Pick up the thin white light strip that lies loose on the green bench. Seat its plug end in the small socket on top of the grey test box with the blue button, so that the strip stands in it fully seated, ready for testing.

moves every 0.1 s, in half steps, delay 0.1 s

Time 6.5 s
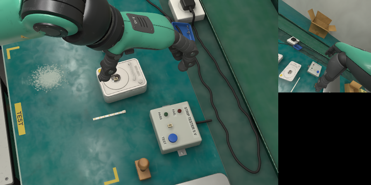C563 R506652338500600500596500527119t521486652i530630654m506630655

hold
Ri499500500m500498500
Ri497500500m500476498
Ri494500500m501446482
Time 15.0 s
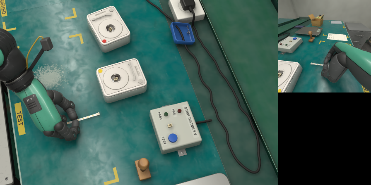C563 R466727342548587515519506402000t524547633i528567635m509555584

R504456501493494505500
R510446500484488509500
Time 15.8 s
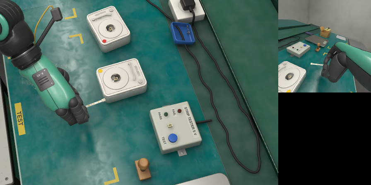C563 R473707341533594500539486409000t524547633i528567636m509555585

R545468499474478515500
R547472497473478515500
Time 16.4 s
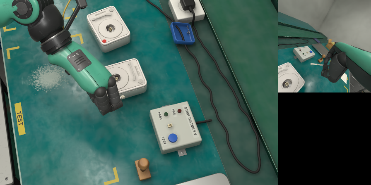C563 R488697339518595476564470429000t524547633i528567636m509555585

R551486498475478513500
R551490498474478515500
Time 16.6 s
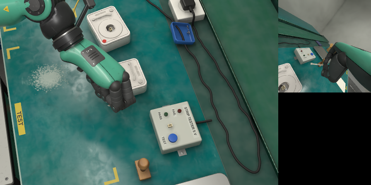C563 R495695339515593466573467441000t524547633i528567636m509555585

R551492498473478515500
R549494500473478513500
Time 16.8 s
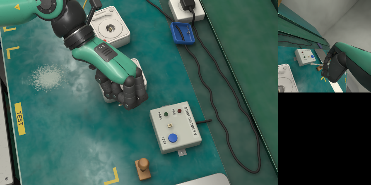C563 R499694338512591460578466448000t524547633i528567636m509555585

R549496500475478513500
R547498497474478515500
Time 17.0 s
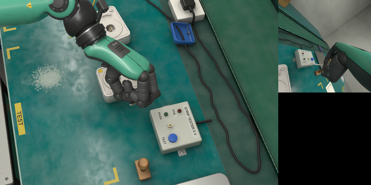C563 R504694338511587452584466458000t524547633i528567636m509555585

R546500497473478515500
R541502498473476513500
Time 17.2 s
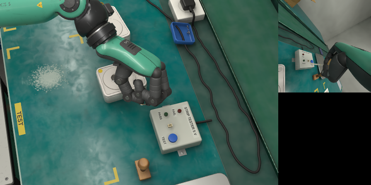C563 R511693337510581442590468471000t524547633i528567636m509555585

R539504500475476513500i500497498
R535508499474478515500
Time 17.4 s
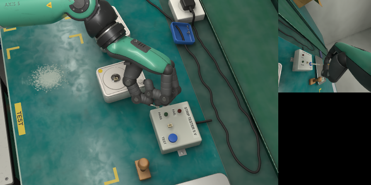C563 R515693336511575435594471483000t524547633i528567636m509555585

R533510498474478515500t500502500m500500499
R527512499475478513500
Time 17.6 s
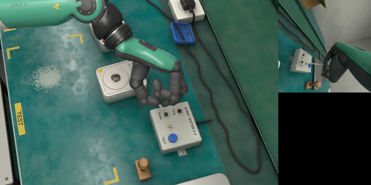C563 R519694336512571430596475491000t524547633i527567635m509555585

R523514498475478513500
R516516499475478513500
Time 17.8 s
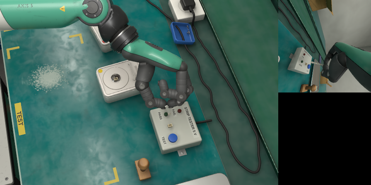C563 R522695336514564425598480501000t524547634i528567635m509555584

R510516500475480513500
R504514501482484511500
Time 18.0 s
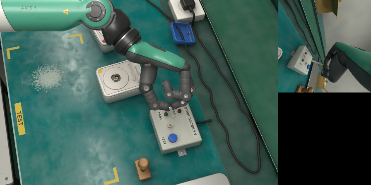C563 R524696335517557420598486511000t524547634i528566635m509555584

R502512500489488506500
R500506500495494503500i500499500m500500501
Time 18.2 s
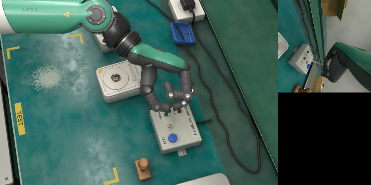C563 R525698335520551416598492519000t524547634i528566635m509555584

hold
R500500500500500500500
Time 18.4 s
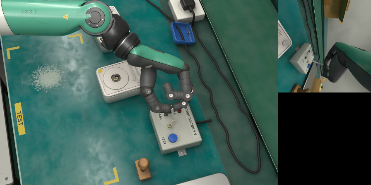C563 R525698335521550416598493521000t524547634i528567635m509555584

hold
hold
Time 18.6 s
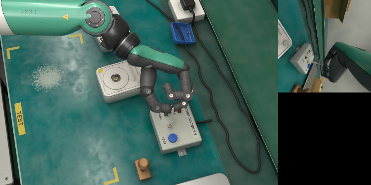C563 R525698335521550416598493521000t524547634i528567635m509555585

hold
R502502500500508502500
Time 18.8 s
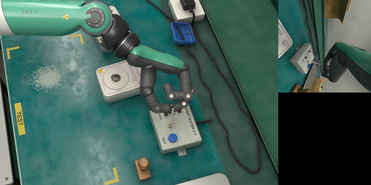C563 R525698335521550416598493521000t524547634i528567635m509555585

R504506501499516506500
R506506501498518508500
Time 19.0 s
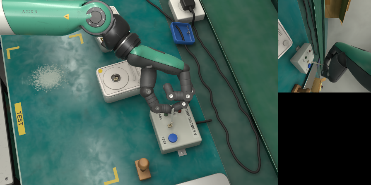C563 R525699335517550415598494517000t524547634i528567635m509555585

R504506501498516508500t501503498
R502506502499514506500
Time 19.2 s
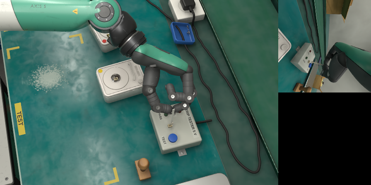C563 R525700335510549414599497510000t524547634i528567635m509555585

R502504500499512506500
R502504500499510504500
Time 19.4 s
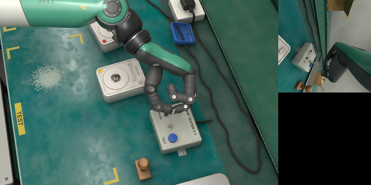C563 R525700335506549413600499506000t524547634i528567635m509555585

R504502501501510504500
R502502500501508504500
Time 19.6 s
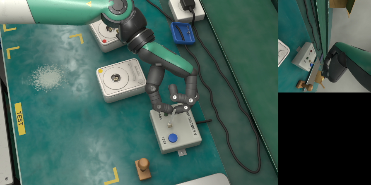C563 R525701335502549413600501502000t524547633i527567635m509555585

R502502500500504502500
hold
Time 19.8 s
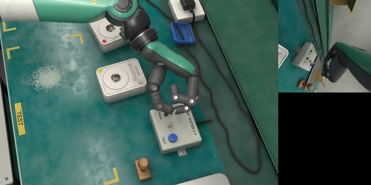C563 R525701335498549413600502499000t524547633i527567635m509555585

hold
hold
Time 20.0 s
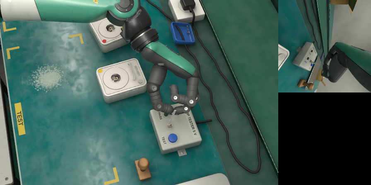C563 R525701335497549413600503498000t524547633i527567635m509555585

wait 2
R500500500500502500500
hold
R500498500500500500500
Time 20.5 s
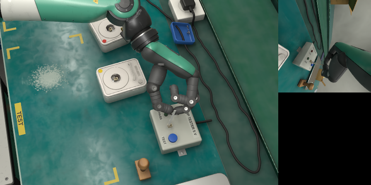C563 R525701335497549413600503498000t524547633i527567635m509555585

hold
R500500500
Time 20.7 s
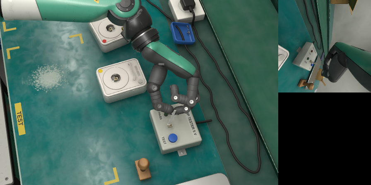C563 R525701335497549413600503498000t524547633i527567635m509555585

R500500500500498500500
R500500502500492498500
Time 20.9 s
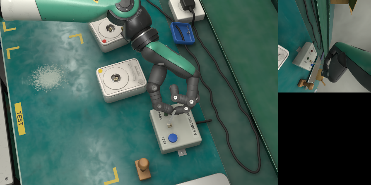C563 R525701335497549413600503498000t524547633i527567635m509555585

R498500502501488496500
R498500500501486496500
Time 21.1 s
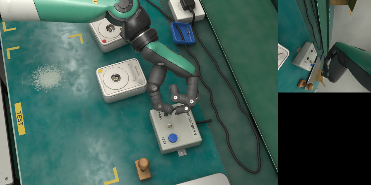C563 R525701335501549413600502502000t524547633i527567635m509555585

R498500500501484496500
R498500500503486496500
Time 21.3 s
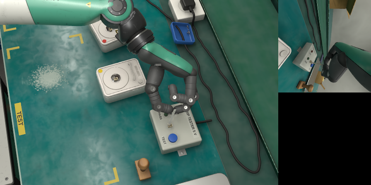C563 R525701335506549413600500507000t524547633i527567635m509555585

R498498500501488496500
R498498500501490496500
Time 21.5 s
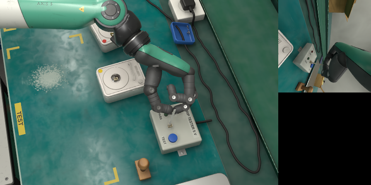C563 R525701336510550414599499511000t524547633i527567635m509555585

R498498500501490496500
R498500500500492498500
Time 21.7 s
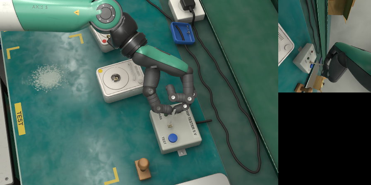C563 R525701336514550415599498515000t524547633i527567635m509555585

R500500500
R500502500500498500500
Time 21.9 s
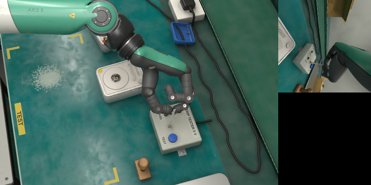C563 R525701336518550415598497519000t524547633i527567635m509555585

hold
hold
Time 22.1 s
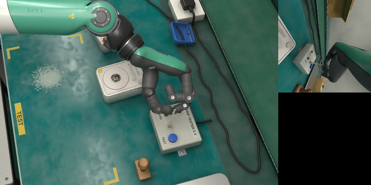C563 R525701336518550415598497519000t524547633i527567635m509555585

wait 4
R500500500502500498500
R498500498503500496500
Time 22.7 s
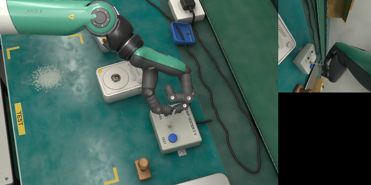C563 R525701336518550415598497519000t524547633i527567635m509555585

hold
hold
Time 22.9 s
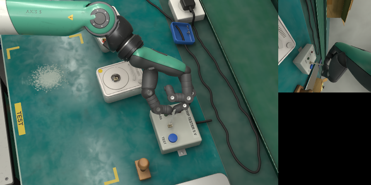C563 R525701335519551416598495519000t524547633i527567635m509555585

hold
hold
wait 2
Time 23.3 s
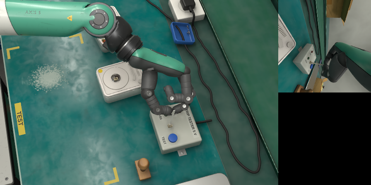C563 R525701335519551416598495519000t524547633i527567635m509555585

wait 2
R502500502498502502500
hold
